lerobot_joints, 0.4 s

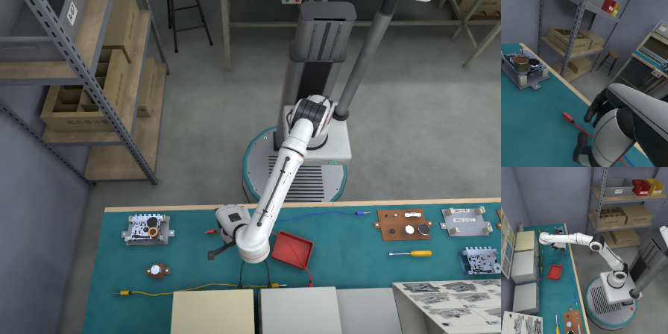R joints 25 36 69 -69 117 104, 553 -374 46, 9 -15 -98, -95 -32 -4, 11, tips 24 44 155, 25 90 157, 9 61 105, -14 57 94, -30 56 84. Torso joints 304. Base. Camera 840 -290 1164, -44 1 -90, 0 100 1
{"j1.pos": 24.8, "j2.pos": 36.2, "j3.pos": 69.1, "j4.pos": -68.9, "j5.pos": 116.9, "j6.pos": 103.7, "grip.pos": 8, "thumb_x.pos": 24.1, "thumb_y.pos": 43.5, "thumb_z.pos": 154.8, "index_x.pos": 24.7, "index_y.pos": 90.2, "index_z.pos": 156.7, "middle_x.pos": 9.1, "middle_y.pos": 61.2, "middle_z.pos": 104.9, "ring_x.pos": -14.0, "ring_y.pos": 56.9, "ring_z.pos": 93.7, "little_x.pos": -30.1, "little_y.pos": 55.9, "little_z.pos": 84.5, "t1.pos": 303.8, "forward.pos": 0.0, "left.pos": 0.0, "turn_left.pos": 0.0}

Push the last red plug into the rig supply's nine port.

{"j1.pos": 25.2, "j2.pos": 39.6, "j3.pos": 66.0, "j4.pos": -73.7, "j5.pos": 124.3, "j6.pos": 110.3, "grip.pos": 8, "thumb_x.pos": 24.0, "thumb_y.pos": 43.4, "thumb_z.pos": 155.1, "index_x.pos": 24.7, "index_y.pos": 89.8, "index_z.pos": 156.6, "middle_x.pos": 9.0, "middle_y.pos": 61.3, "middle_z.pos": 104.6, "ring_x.pos": -14.1, "ring_y.pos": 56.8, "ring_z.pos": 93.6, "little_x.pos": -30.4, "little_y.pos": 55.9, "little_z.pos": 83.9, "t1.pos": 303.8, "forward.pos": 0.0, "left.pos": 0.0, "turn_left.pos": 0.0}
